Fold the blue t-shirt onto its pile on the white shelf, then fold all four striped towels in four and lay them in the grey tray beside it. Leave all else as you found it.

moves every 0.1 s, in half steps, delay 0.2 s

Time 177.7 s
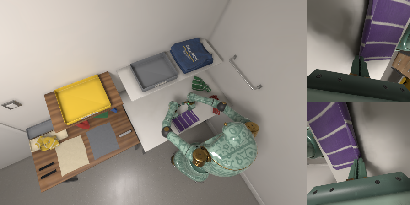C567 R622897402514595474456530585002e679834387 L575897377514596474544471415002e549825324

R493508511500500500510 L495508512500500500510
R496502505503500501507 L499504505502500499507
R499500503504500502507 L501500502504500502510
R500498500506500503500 L500496500505500504500
R499496498506500503517 L500496500506500503515
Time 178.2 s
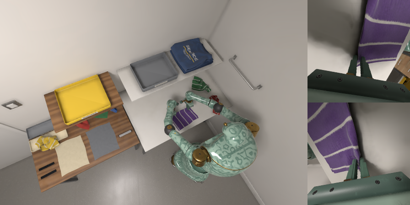C567 R619901406515595473456531584008e670831383 L573901382514595473544470415009e554827328

R500496500506500503500 L500496500506500503500
R500496500506500503503 L500496500506500503503
R501492502507500505500 L498492501507500505500
R500486504510500506500 L498486504510500506500
R499478510511500507500 L494478506513500506500
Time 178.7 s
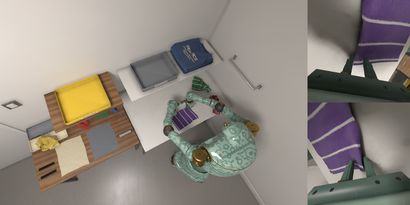C567 R619900407512597479455524586028e675833385 L573900382511597478545476414029e552826326

R498470513513500506505 L491470508513500506505
R499462514513500506500 L487462510513500506500
R497458515511500507500 L488456512512500505500
R497452518511500507500 L488452512512500505500
R497452518512500505500 L486454513510500506500
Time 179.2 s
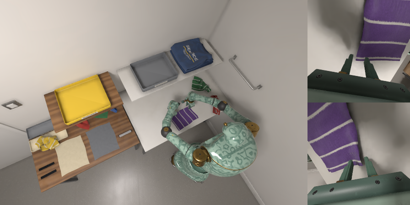C567 R618894410506599490454512588033e682832389 L570894385505599489546488412034e546823322

R500470512506500503500 L491470508507500505500
R500490504503500501503 L498488501503500501503
R500498500500500500500
L500500500
hold
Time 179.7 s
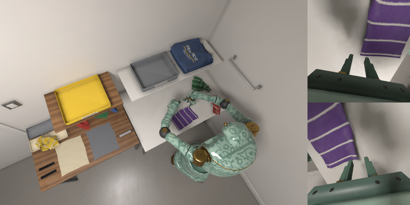C567 R618885413502600497454503589036e685829392 L568885387502600497546497411037e543819321

hold
R501500497
hold
hold
R510494481501514502500 L506496503500514500500
R518490464500530504500 L511494507502530499503
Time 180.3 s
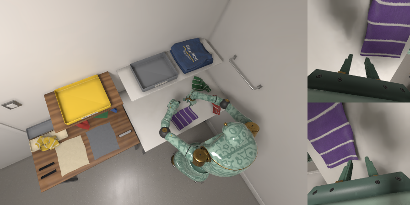C567 R618885413502600497454504589036e685829392 L568885387502600497546496411037e543819321

R523490456501536506500 L515494510502536499500
R520492456501536506503 L517496509502536499500
R518494455499536505500 L517496509503534498500
R516496456499536505500 L517496509503534498504
R514496460501534506500 L518496511503534498500
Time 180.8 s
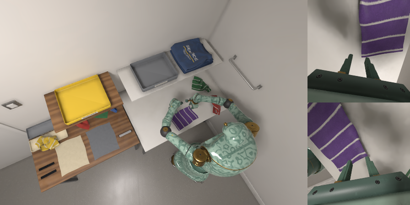C567 R622883403497600499479501598039e694830394 L571884389502600497520497402037e545819323

R512496461501534506500 L520498511503536498500
R511498463499536505500 L519500510503534501500
R509500464499536505503 L519500510503534501500
R506502462501534506500 L524500509502534499500
R500502461503532505500e503512494 L526502505501534497503
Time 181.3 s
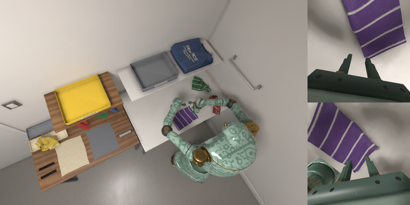C567 R625883393491600501513500599039e702831394 L576884392503600499488499401041e547821325

R494504457503534505500 L532504502499534498500
R486508452501534506500 L536506502499532498500
R481512451501532506500 L539510500499532498500
R478514450503532505500 L541512499499534498500
R476516451503534505500 L542514496499534498500
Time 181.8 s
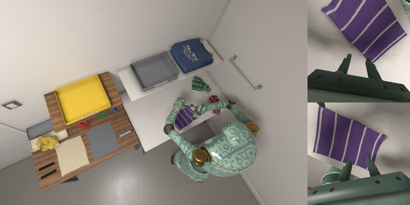C567 R624884382487599507543499590042e702834393 L585885394504600498457500410044e552823328

R478516458503534505500 L539516496500532500500
R478518462503534505500 L535516496502534499500
R481520467503534505500 L530516496501534497500
R486520476503534505500 L521518497499532498500
R491520484503532505500 L513520499499530498500
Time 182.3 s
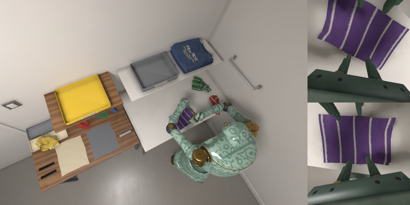C567 R617889370486598515569499573042e693838389 L595890393504600496431500428044e558826331

R496524493502518503500 L506524499500520500500
R498530497 L503530498
R500534500 L502536499
R502536499500500500500 L500534500
R502530499 L500530500
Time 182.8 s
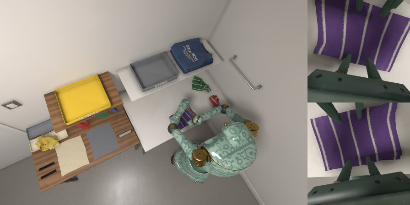C567 R615896367486597519581500559042e690843385 L597897392504600494419500442044e562830331

R499520498 L500520500
R500510500 L499510498
hold
hold
R502504499500500500494 L501504497499500498493
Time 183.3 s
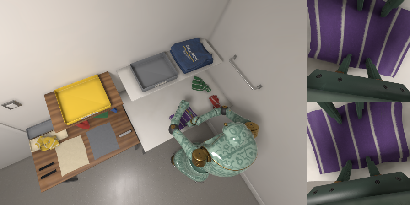C567 R616902367486597520581500559042e690846383 L597902393504600495419500441044e564833331

hold
hold
hold
R503504501498500501493 L499504498500500500493
hold
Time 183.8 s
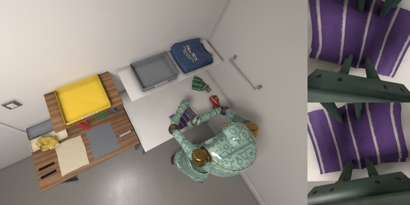C567 R616902367486597520581500559037e690846383 L597902393504600495419500442037e564834331

R500504500
hold
R500504500499500498494 L500504500498500501494
hold
R502504499500500500500
